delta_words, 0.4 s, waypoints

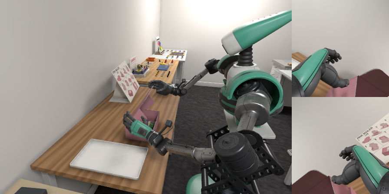R 61 431 1154, -76 -2 -65, -59 -40 70, 68, tips 15 7 125, 21 90 126, 4 90 125, -13 89 122, -27 91 109. L -49 458 805, -26 -1 97, 88 41 24, 69, tips 15 -6 125, 21 -90 126, 4 -90 125, -12 -90 121, -27 -92 108. Base. Camera 1437, 0 40 92, 100 -1 0

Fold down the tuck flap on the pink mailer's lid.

R right 5 up 27 near 8 tipaway 22 ccw 8 tipleft 6 close 5t500502499i500496500m500495500r500496500l500496500 L left 26 down 22 near 2 tipnear 20 cw 15 tipleft 18 close 5t500495500i499502500m500502500r500503500l500502501 B500500500
